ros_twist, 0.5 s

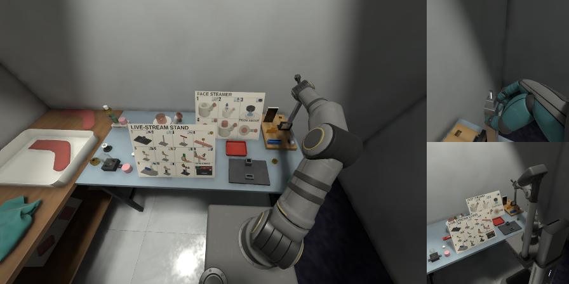R 657 -272 1105, 67 -1 -74, -1 -100 0, 15, tips 13 24 104, 20 52 106, 6 53 104. Base. Head 2 52. Camera 11 162 1543, 62 2 -78, 4 -100 0

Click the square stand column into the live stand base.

twist: {linear: {x: 0.005, y: -0.001, z: -0.003}, angular: {x: 0.00, y: 0.01, z: 0.00}}
gripper: {position: 0.000}
thumb: {thumb_x: 0.000, thumb_y: 0.000, thumb_z: 0.000}
index: {index_x: 0.000, index_y: 0.000, index_z: 0.000}
middle: {middle_x: 0.000, middle_y: 0.000, middle_z: 0.000}
cmd_vel: {linear: {x: -0.021, y: 0.006}, angular: {z: -0.003}}
head: {pan: 0.00, tilt: 0.00}
